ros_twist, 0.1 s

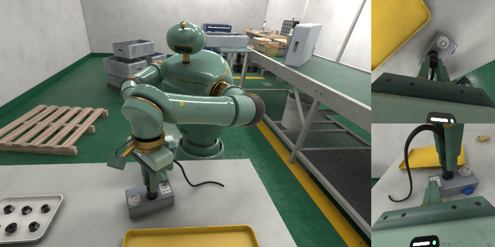R 590 356 59, 37 84 -40, 92 -40 0, 0. L 644 373 90, 1 0 -100, 1 -100 0, 18. Camera 821 659 466, -61 -60 -52, -72 69 4

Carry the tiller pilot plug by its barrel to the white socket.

right_twist: {linear: {x: 0.000, y: 0.000, z: 0.000}, angular: {x: 0.00, y: 0.00, z: 0.00}}
right_gripper: {position: 0.000}
left_twist: {linear: {x: -0.001, y: -0.002, z: 0.023}, angular: {x: 0.00, y: -0.01, z: -0.08}}
left_gripper: {position: 0.012}
